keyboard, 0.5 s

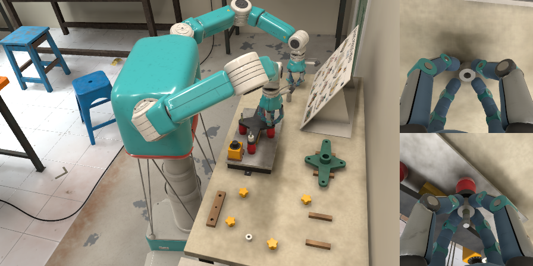R 159 865 1018, 1 100 0, -35 0 -94, 14, tips 0 -13 122, 13 0 123, 0 14 123, -15 0 122. L 328 962 1394, -1 100 0, 47 1 -88, 23, tips 0 17 123, 20 0 123, 0 -20 123, -18 0 123. Base. Camera 983, -8 66 75, 99 13 0

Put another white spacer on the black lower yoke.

R> x14 L> f4 s1 x22 thumb 0 -5 0 index -4 0 0 middle 0 4 0 ring 4 0 0
